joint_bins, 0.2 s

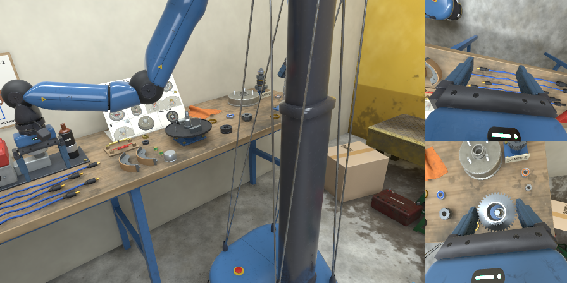R joints 59 2 108 30 -91 125, 393 -523 210, 57 2 -82, 3 -100 0, 84. L joints 72 27 76 0 -103 -72, 243 703 181, 0 0 -100, 0 100 0, 94. Torso joints 815. Base. Camera -630 731 569, 74 -52 -43, -61 -79 -8

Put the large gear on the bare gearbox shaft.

128 128 128 128 128 128 200 128 128 128 128 128 128 255 128 128 128 128
